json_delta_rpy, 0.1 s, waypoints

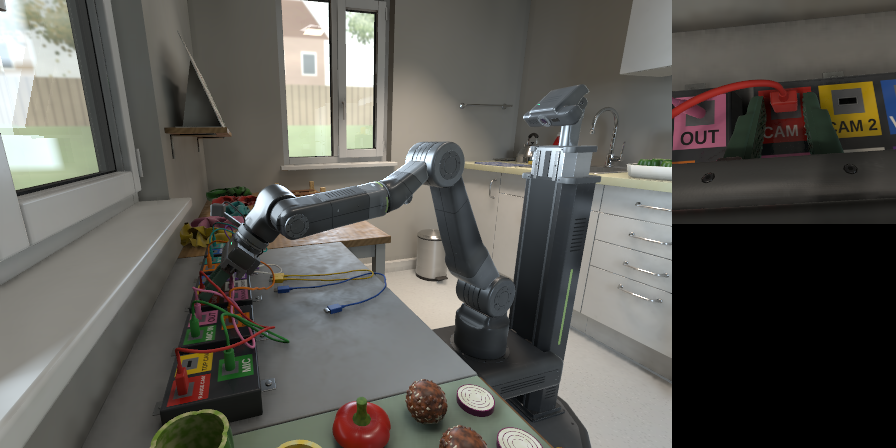R 794 53 812, 69 0 -73, 0 -100 0, 30. Base. Camera 712 714 1103, -27 -93 -25, -96 28 -2

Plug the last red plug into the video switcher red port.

{"arm": {"position": {"x": -7.2, "y": -0.6, "z": 8.5}, "rotation": {"roll": -0.1, "pitch": 0.3, "yaw": 0.0}}}
